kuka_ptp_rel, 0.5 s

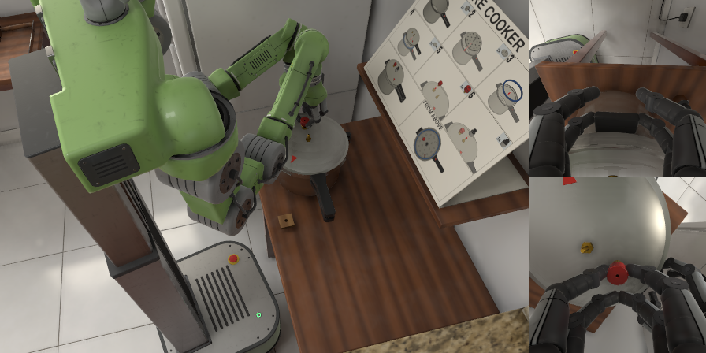R joints -39 8 53 53 117 151 45, 454 106 972, 0 0 -100, -37 93 0, 16, tips 18 -16 146, 18 16 146, -18 5 142, -18 -5 142. L joints 9 -17 63 59 139 143 -72, 465 195 902, -6 -25 -97, 98 -21 0, 43, tips 18 30 147, 18 -30 147, -18 -35 147, -18 34 147. Torso joints 764. Base. Camera 25 -636 1911, 20 54 -82, 91 -42 -5

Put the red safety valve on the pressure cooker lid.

R: PTP_REL {A1 1.25, A2 -3.87, A3 3.30, A4 0.73, A5 -0.26, A6 0.47, A7 57.45}
R: GRIP(1.6)
L: PTP_REL {A1 -0.01, A2 0.73, A3 -1.90, A4 1.52, A5 -0.50, A6 0.69, A7 -0.43}
L: GRIP(43.8)
SET_torso({t1 1.8})
